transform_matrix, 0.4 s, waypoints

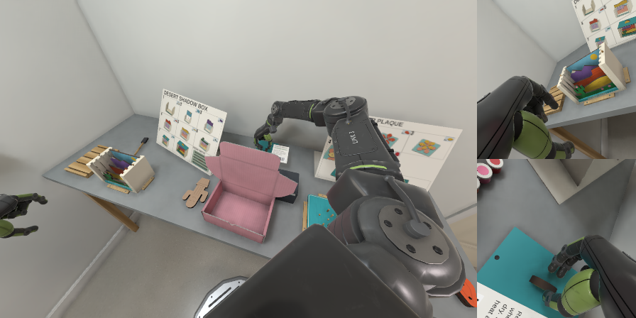R 525 -510 49, -21 -22 -95, 77 56 -30, 26, tips 15 27 125, 24 67 126, 6 67 125, -10 40 66, -21 39 59. L 545 289 196, 38 -10 -92, -81 45 -38, 34, tips 15 -13 125, 15 -80 126, 6 -44 74, -10 -40 66, -21 -39 59. Base. Head -34 46. Camera 90 -46 600, 57 -39 -72, -56 -83 0
right matrix: -0.604 0.769 -0.208 0.525 0.795 0.564 -0.224 -0.510 -0.055 -0.301 -0.952 0.049; gripper: 0.026; thumb: 0.015 0.027 0.125; index: 0.024 0.067 0.126; middle: 0.006 0.067 0.125; ring: -0.010 0.040 0.066; little: -0.021 0.039 0.059
left matrix: -0.452 -0.808 0.378 0.545 -0.887 0.450 -0.099 0.289 -0.090 -0.380 -0.921 0.196; gripper: 0.034; thumb: 0.015 -0.013 0.125; index: 0.015 -0.080 0.126; middle: 0.006 -0.044 0.074; ring: -0.010 -0.040 0.066; little: -0.021 -0.039 0.059
base: 0.000 0.000 0.000
head: -0.599 0.799

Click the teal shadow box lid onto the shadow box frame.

right matrix: -0.611 0.764 -0.207 0.525 0.790 0.570 -0.226 -0.515 -0.054 -0.302 -0.952 0.030; thumb: 0.015 0.026 0.125; index: 0.024 0.068 0.126; ring: -0.010 0.041 0.066
left matrix: -0.452 -0.808 0.378 0.545 -0.887 0.450 -0.100 0.289 -0.089 -0.381 -0.920 0.196; index: 0.015 -0.081 0.125; middle: 0.006 -0.043 0.075; ring: -0.010 -0.041 0.066
head: -0.596 0.799
